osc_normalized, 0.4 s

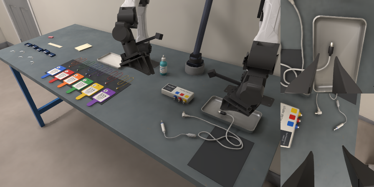R 353 -20 962, 21 57 -79, 82 33 46, 60. L 266 266 864, -8 -19 -98, -99 15 5, 32. Camera 912 436 1387, -59 -55 -59, -64 76 -7

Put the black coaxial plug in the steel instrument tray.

[0.000, 0.000, 0.000, 0.000, 0.000, 0.000, -0.60, -0.081, 0.001, -0.095, -0.068, -0.016, -0.135, 0.15]
